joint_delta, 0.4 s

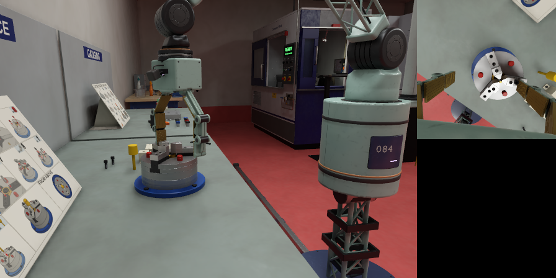R joints 75 43 108 1 29 -17, 222 -723 108, 1 0 -100, -86 -51 -1, 176. Torso joints 219. Camera 978 -754 307, -96 15 -22, 15 99 -1

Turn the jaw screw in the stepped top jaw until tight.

R497498505498502514499
